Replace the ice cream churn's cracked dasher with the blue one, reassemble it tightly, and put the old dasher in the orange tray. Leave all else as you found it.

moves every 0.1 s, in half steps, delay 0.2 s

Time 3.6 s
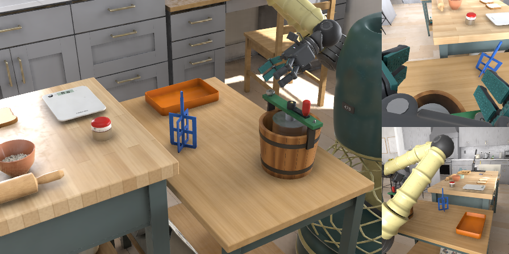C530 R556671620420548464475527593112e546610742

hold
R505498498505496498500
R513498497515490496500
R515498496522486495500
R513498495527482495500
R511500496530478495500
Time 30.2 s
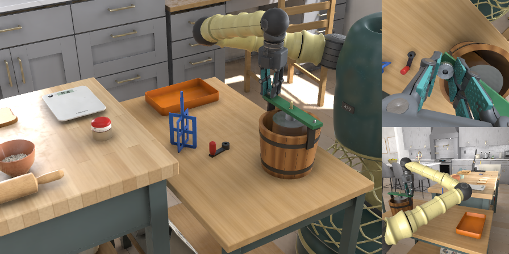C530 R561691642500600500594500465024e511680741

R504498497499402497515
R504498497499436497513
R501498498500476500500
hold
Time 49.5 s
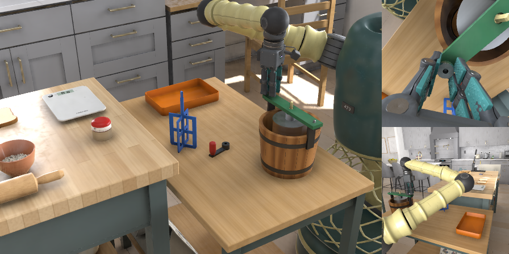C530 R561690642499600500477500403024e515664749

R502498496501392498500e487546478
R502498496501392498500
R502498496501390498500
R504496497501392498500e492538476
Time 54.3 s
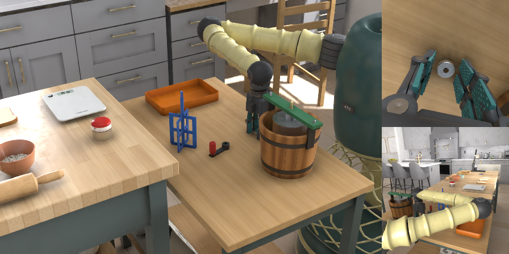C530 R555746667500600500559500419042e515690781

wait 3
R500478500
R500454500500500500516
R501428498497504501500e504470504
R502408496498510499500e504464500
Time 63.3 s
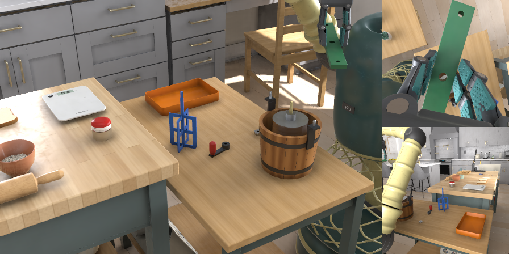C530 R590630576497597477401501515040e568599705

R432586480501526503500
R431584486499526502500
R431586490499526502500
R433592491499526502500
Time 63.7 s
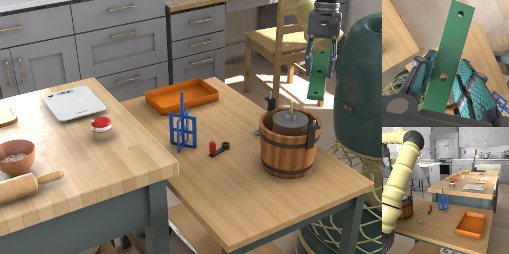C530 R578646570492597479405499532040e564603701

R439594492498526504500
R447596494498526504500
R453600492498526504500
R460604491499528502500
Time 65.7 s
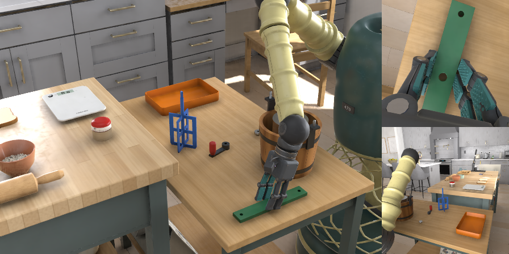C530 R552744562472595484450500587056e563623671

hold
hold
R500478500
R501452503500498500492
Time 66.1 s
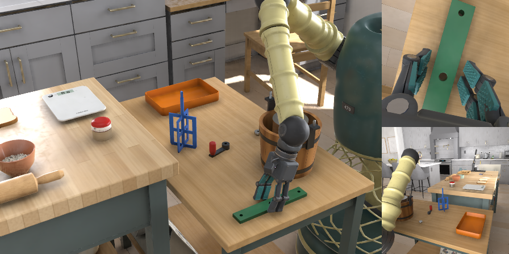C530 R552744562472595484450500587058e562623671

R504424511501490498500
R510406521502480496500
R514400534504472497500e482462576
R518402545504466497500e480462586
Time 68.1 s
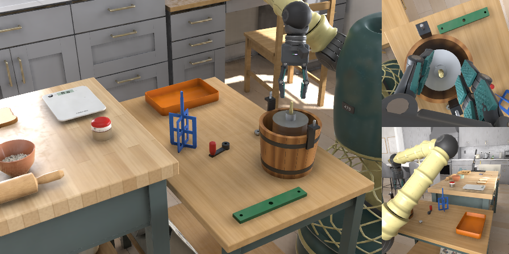C530 R574681616496595468401500513050e546611749

R500502500
R500518500
R500534500
R501548498
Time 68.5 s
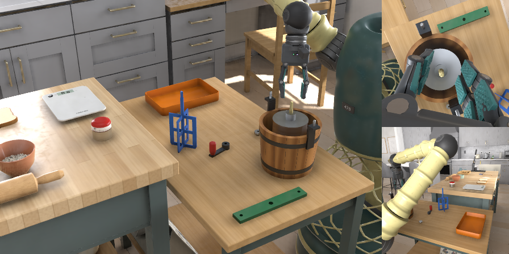C530 R574682616495595468401500513050e546611749

R501556498
R502554501
R502546501
R502536501
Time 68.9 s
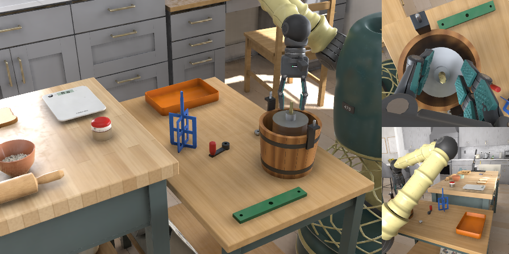C530 R574695615495595468401500513050e543613746

R500524500
R500512500
hold
hold
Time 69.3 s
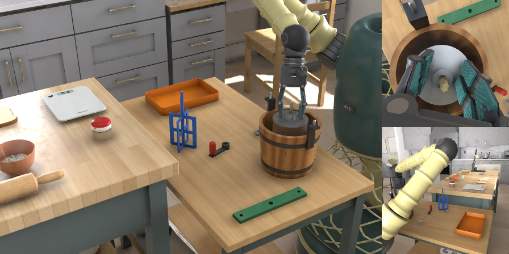C530 R574700616495595468401500513050e542614745

R500500500500500500472
hold
hold
hold
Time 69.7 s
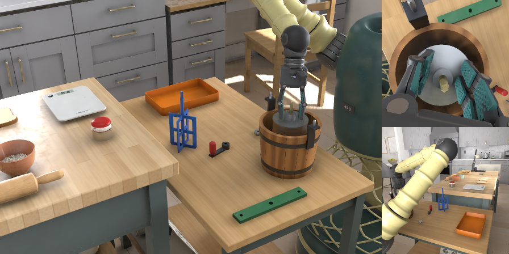C530 R574700616496595468401500513031e542614745

hold
hold
R501486498
R501468498
R502450501
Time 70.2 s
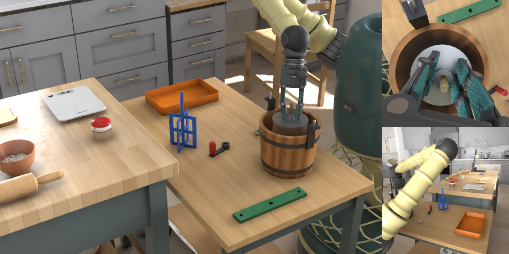C530 R574698615496595468401500513030e542614745

R500436500
R501430498
R501436498
R500448500
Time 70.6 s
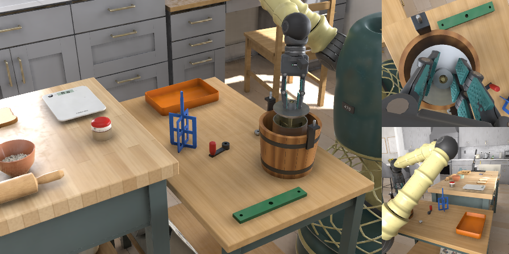C530 R574686616496595468401500513030e545612748

R500466500
R498482499
R501494498
hold
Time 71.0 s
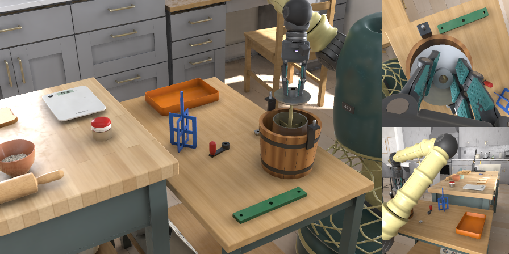C530 R574678616496595468401500513030e546610749

hold
R490482497
R474466494500502500500
R444462488500508500500
R418468481500512500500
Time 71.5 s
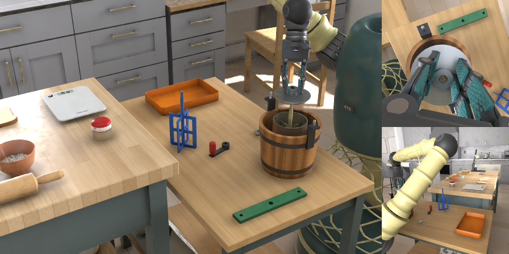C530 R571674615495595468401500514030e546610750

R402486478503516499500
R399510479502518501500
R402534478501518503500
R411552482499518502500
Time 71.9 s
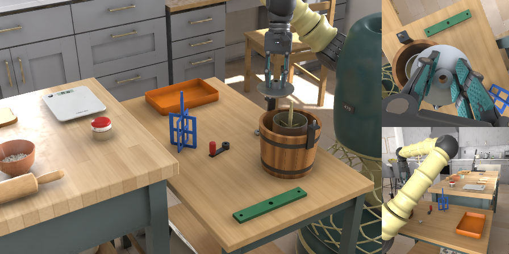C530 R554670611494595470403501523030e544613747

R421570483499520502500
R434584485499518502500
R447594489501518503500
R457598492500518500500
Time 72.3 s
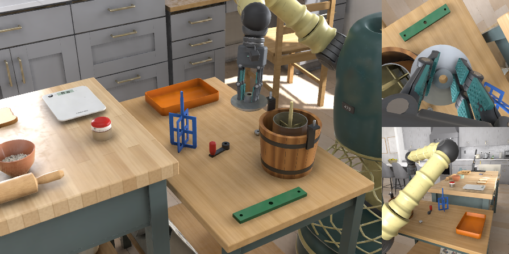C530 R533685607489595471407500538030e539618743

R468602493499518502500
R474606494499518502500
R482606496499518502500
R487608498499518502500
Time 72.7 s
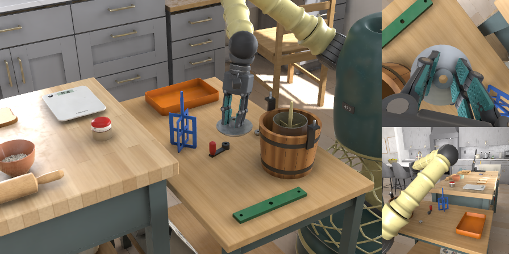C530 R526704605485595473413500549030e535623737

R494606499499516502500
R498600499500512500500
R502582501500508500500
R502560501e495512478
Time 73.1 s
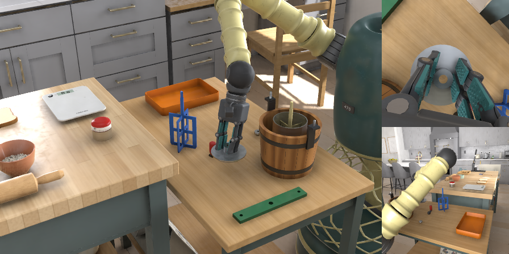C530 R523728605481595475419500559030e532627729

R502540501e497508483
R502530501500500500519
R502516501
hold
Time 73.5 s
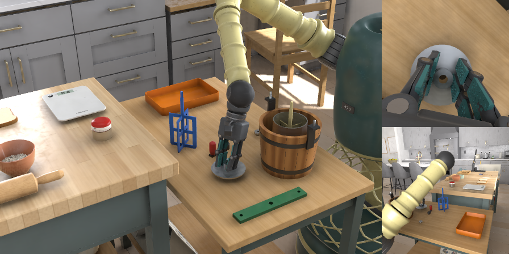C530 R523740604480595475421500561031e531630725

hold
hold
hold
R500478500
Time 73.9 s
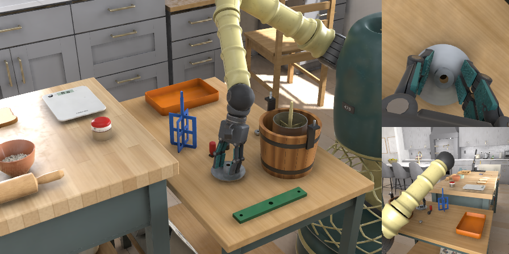C530 R523741605480595475421500561050e531630725

R500454500
R504426500500498500500
R508408502500496500500
R517396502500496500500
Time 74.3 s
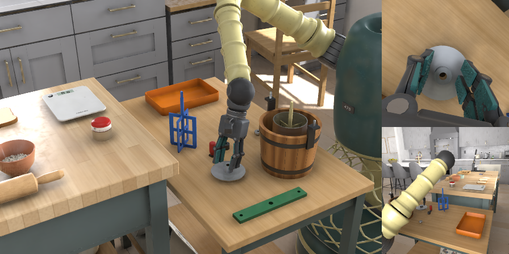C530 R523729605481595474420500560050e533627728

R527396504500494500500
R538400505500492500500
R547404508500492500500
R557408511500494500500
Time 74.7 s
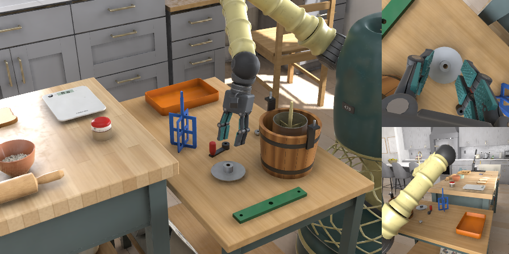C530 R529710606481595473418500557050e538620736

R565414512501494498500
R573422514501492498500
R580430515502492501500
R586438516502492501500
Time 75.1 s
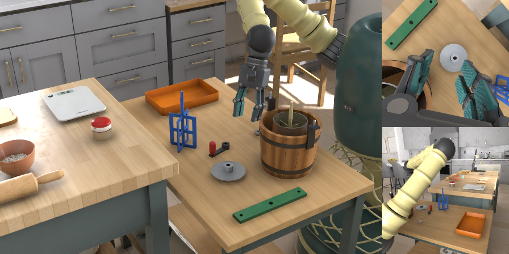C530 R543690609483595472415500553050e544612742

R592448517501492498500
R594462518501494498500
R589478518501496498500
R570498512501496498500
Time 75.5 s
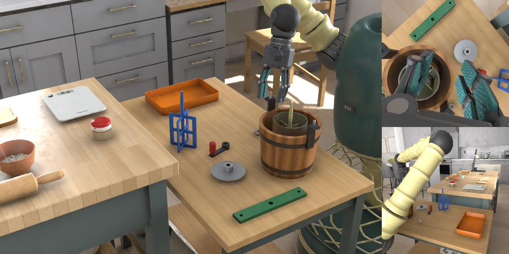C530 R562679613484595471412500548050e552605746

R541514507
R516516504
hold
hold
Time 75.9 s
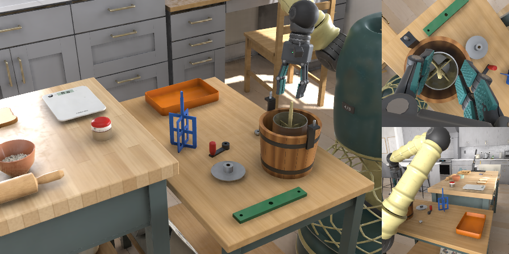C530 R572680615485595472412500547050e555602746

hold
R503520499
R503540499
R501552498
R500558500
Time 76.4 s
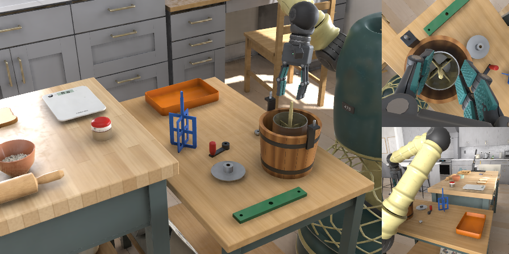C530 R573684615485595472411500547050e554603745

R500558500
R500550500
R502538501
R502526501
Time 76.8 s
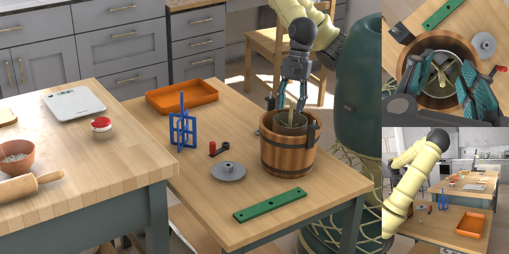C530 R573695615485595472412500547050e552604741

R500512500
hold
hold
R503500499500500500460
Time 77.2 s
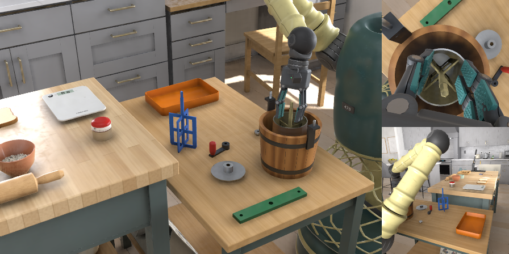C530 R573700615485595472412500547050e551605740

R503500499500500500460
R500500500500500500460
R500500500500500500474
R500500500
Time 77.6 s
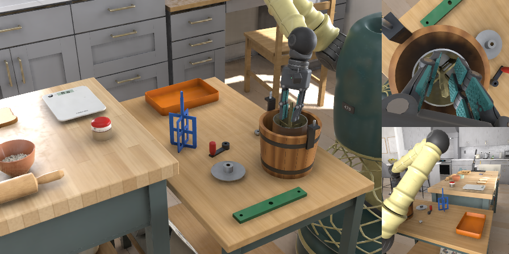C530 R573700615485595472412500547011e551605740

hold
hold
hold
hold
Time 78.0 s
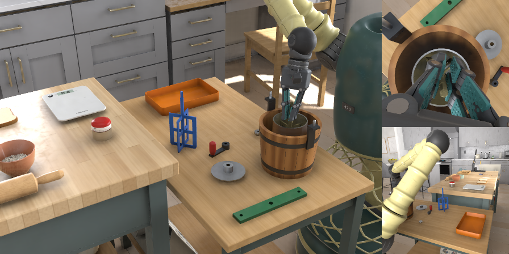C530 R573700615485595472412500547011e551605740

hold
R500482500
R500462500
R500442500
R501428498
R501420498
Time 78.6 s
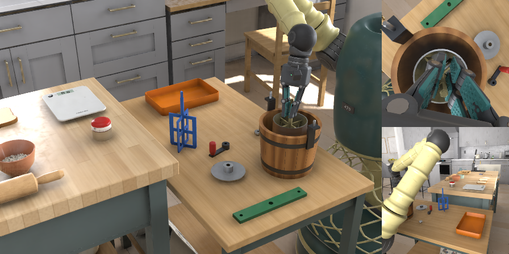C530 R573693615485595471412500547011e553604743

R501418498
R500418500
R498418499
R499418497
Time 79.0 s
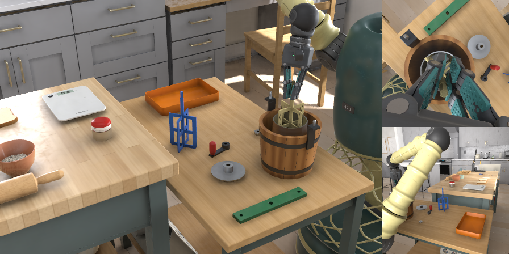C530 R573675615485595472411500547011e556601747

R501424498
R501442498
R501460498
R501480498
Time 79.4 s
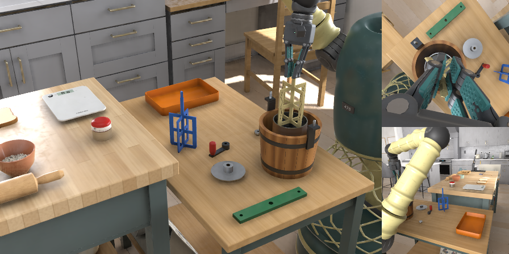C530 R573660615485595472411500547011e559599749

hold
hold
hold
R498478504
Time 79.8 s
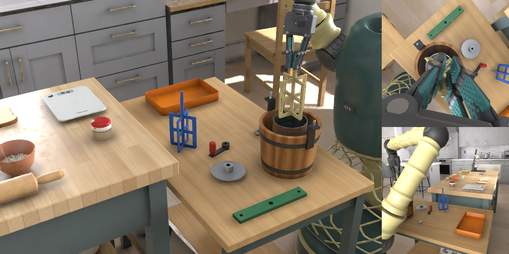C530 R573656615485595472412500547011e559599749

R494456508500502500500
R481438524500506500500
R470432543502510501500
R455442565503514499500
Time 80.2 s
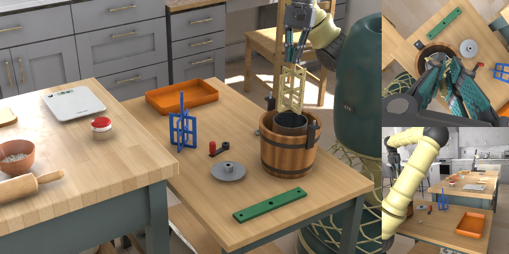C530 R570646618485595472413500549011e561598752

R444462577501518498500
R437480582501520498500
R437492587504522497500
R439502586505522498500e485532566
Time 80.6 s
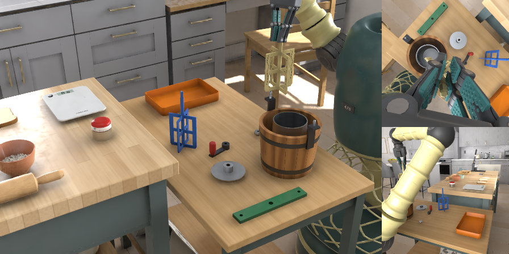C530 R559639633483595474419501559011e561600767

R439508583504522500500e471546564
R436516584503522499500e478546567
R438520585503522499500e490538569
R439522586502522501500
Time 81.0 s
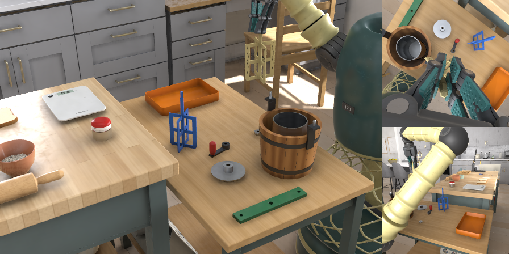C530 R545641652480596479430501571011e557609782

R439526583502522501500
R439528583503522499500
R441530582503522499500
R439532582504522502500
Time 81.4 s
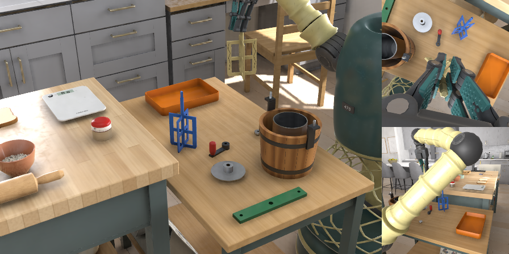C530 R530647673478596484444501583011e557617797

R439534582504522502500
R442536581502522501500
R442538581501522503500e497554556
R442540581501520503500
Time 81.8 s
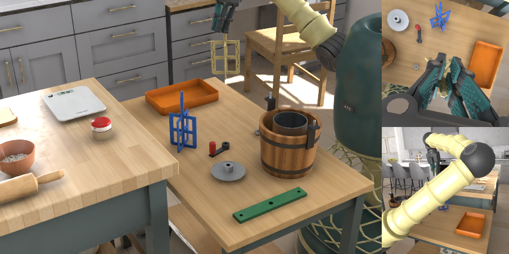C530 R518653689475596488457500590011e557627810

R441542578501522503500
R441544578501522503500
R444546577501522503500
R445548575501522503500e495570542
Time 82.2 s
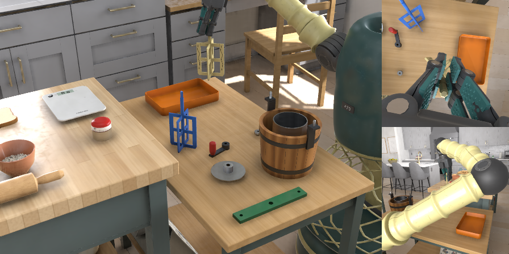C530 R503664708472596492473500596011e557639821

R445550575501522503500e488582538
R445554575501520503500e496576540
R447556570500518504500e504564538
R453560564501516503500
